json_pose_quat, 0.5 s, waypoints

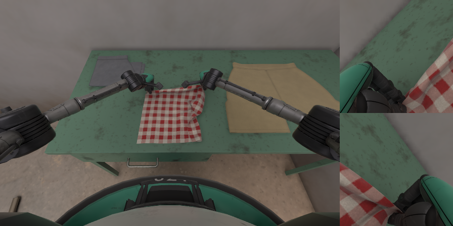R 600 -178 859, 12 -22 -97, 99 5 11, 0, tips 15 43 125, 23 50 126, 4 48 126, -13 47 122, -28 49 109. L 597 99 842, 10 -3 -99, -97 23 -11, 0, tips 15 -37 126, 21 -51 126, 5 -51 126, -12 -47 122, -27 -49 109. Base. Head 0 56. Camera 80 0 1425, 54 0 -84, 0 -100 0
{"right": {"position": [0.600, -0.178, 0.859], "rotation": [0.122, 0.687, 0.715, -0.039], "gripper": 0.000, "thumb": [0.015, 0.043, 0.125], "index": [0.023, 0.050, 0.126], "middle": [0.004, 0.048, 0.126], "ring": [-0.013, 0.047, 0.122], "little": [-0.028, 0.049, 0.109]}, "left": {"position": [0.597, 0.099, 0.842], "rotation": [0.031, -0.620, 0.783, -0.046], "gripper": 0.000, "thumb": [0.015, -0.037, 0.126], "index": [0.021, -0.051, 0.126], "middle": [0.005, -0.051, 0.126], "ring": [-0.012, -0.047, 0.122], "little": [-0.027, -0.049, 0.109]}, "base": [0.000, 0.000, 0.000], "head": [0.000, 0.979]}

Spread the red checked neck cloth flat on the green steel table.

{"right": {"position": [0.613, -0.178, 0.852], "rotation": [0.143, 0.685, 0.713, -0.040], "thumb": [0.016, 0.063, 0.117], "index": [0.020, 0.037, 0.121], "middle": [0.004, 0.041, 0.123], "little": [-0.027, 0.050, 0.109]}, "left": {"position": [0.610, 0.097, 0.831], "rotation": [0.039, -0.620, 0.782, -0.054], "thumb": [0.017, -0.062, 0.117], "index": [0.020, -0.041, 0.121], "middle": [0.004, -0.044, 0.123]}, "head": [-0.002, 0.976]}
